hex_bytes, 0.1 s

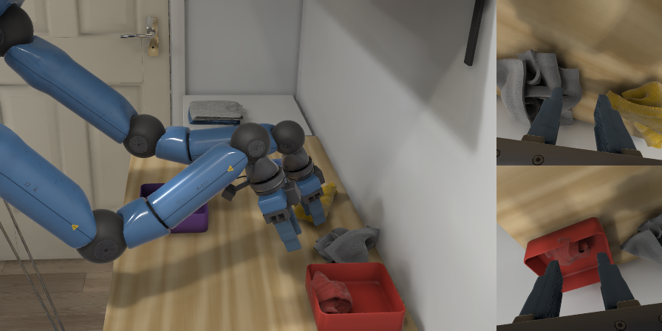R 112 659 1061, 41 91 1, 9 -5 99, 42. L 182 729 1279, 35 93 14, -35 0 94, 38. Base. Camera 1590, 1 43 90, 100 -3 0

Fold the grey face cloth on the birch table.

8197FB7FB7FB80178A9527FA7E282A800800800976800800800
